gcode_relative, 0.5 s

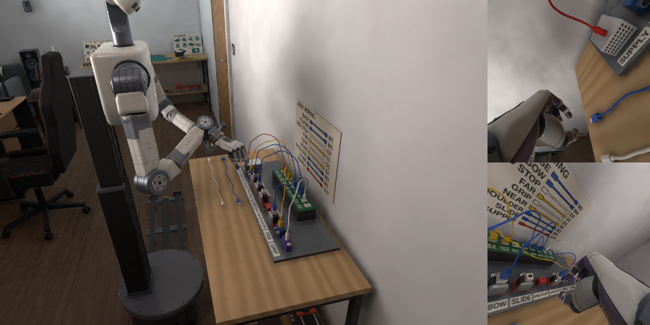R 437 -193 205, 21 -29 -93, 73 -59 35, 12, tips 15 27 124, 15 66 125, 6 43 74, -10 40 66, -22 39 59. L 405 255 87, 5 59 -81, -97 -16 -17, 12, tips 16 -28 124, 16 -66 125, 6 -44 74, -10 -40 66, -22 -39 59. Base. Camera 213 -1327 850, 18 86 -48, 97 -22 -4

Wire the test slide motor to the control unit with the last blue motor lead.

T1 G91 G1 X-5.2 Y7.3 Z-38.6 A-10.9 B12.0 C10.8 S12.4
T2 G91 G1 X4.7 Y3.5 Z-12.0 A4.3 B3.9 C-4.2 S11.8
